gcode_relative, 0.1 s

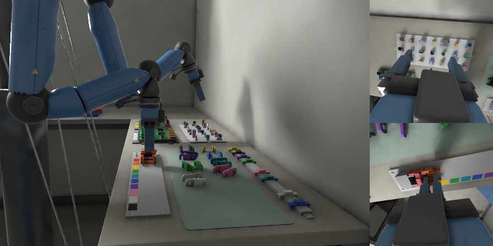R 295 -81 57, 0 0 -100, 11 -99 0, 12. L 492 391 182, 39 16 -91, 3 -99 -16, 94. Base. Camera 368 -916 278, 4 98 -17, 100 -4 2

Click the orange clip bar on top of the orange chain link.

T1 G91 G1 X-0.6 Y0.2 Z-1.5 A0.0 B0.0 C0.0 S0.0
